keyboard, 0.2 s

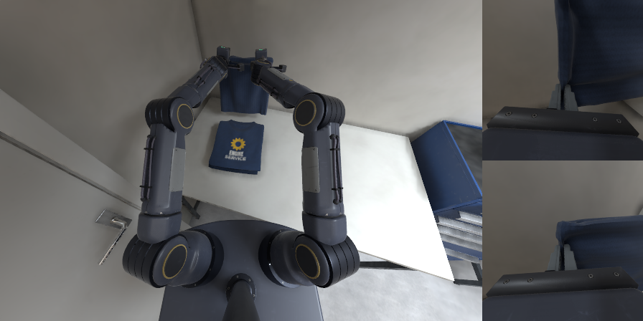R 95 385 806, 10 26 96, 8 96 -27, 6. L -66 385 826, 14 26 95, -15 96 -24, 6. Base. Head 0 57. Camera 1588, 0 84 54, 100 0 0

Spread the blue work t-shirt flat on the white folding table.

R> a1 f2 s1 x2 L> f1 s1 x2
